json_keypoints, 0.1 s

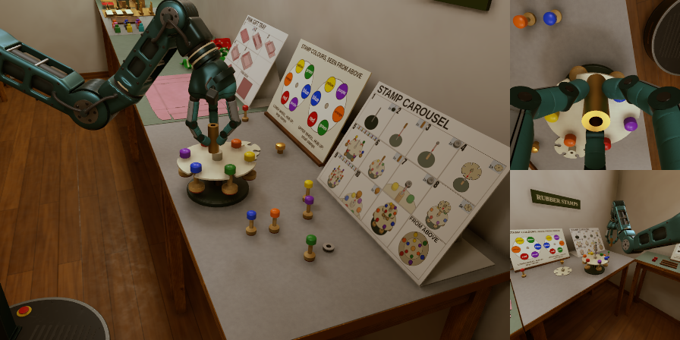R 630 -92 1073, 0 0 -100, -90 44 0, 16, tips 0 -15 151, 14 8 151, -15 9 151. Base. Camera 689 -897 1451, 3 87 -49, 100 -2 2
{"arm": {"points": [629.9, -91.5, 1193.5, 646.2, -99.8, 1073.5, 614.1, -83.9, 1073.4], "thumb": [0.0, -15.0, 151.5], "index": [14.2, 8.2, 151.4], "middle": [-14.9, 8.6, 151.4]}, "base": [0.0, 0.0, 0.000]}

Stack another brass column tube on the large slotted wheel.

{"arm": {"points": [629.1, -43.8, 1222.4, 638.1, -47.6, 1102.3, 618.9, -39.6, 1102.4], "thumb": [0.0, -7.5, 147.9], "index": [2.2, 6.2, 146.4], "middle": [-1.9, 4.6, 145.4]}}
